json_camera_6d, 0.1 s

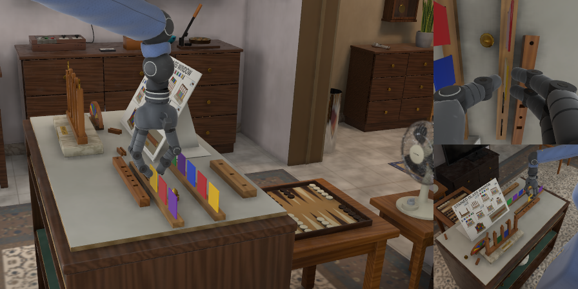R -163 59 1376, -8 94 32, -92 6 -40, 13, tips 0 -18 177, 15 17 178, -15 18 178. Base. Camera 610, 4 -94 -34
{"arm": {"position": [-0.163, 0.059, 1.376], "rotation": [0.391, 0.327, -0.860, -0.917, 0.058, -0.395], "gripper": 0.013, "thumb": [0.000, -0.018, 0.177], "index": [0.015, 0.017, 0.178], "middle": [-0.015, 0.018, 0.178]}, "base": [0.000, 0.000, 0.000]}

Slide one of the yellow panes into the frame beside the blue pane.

{"arm": {"position": [-0.162, 0.060, 1.376], "rotation": [0.391, 0.327, -0.860, -0.917, 0.058, -0.395], "gripper": 0.004, "thumb": [0.000, -0.014, 0.177], "index": [0.015, 0.014, 0.178], "middle": [-0.015, 0.012, 0.177]}, "base": [0.000, 0.000, 0.000]}
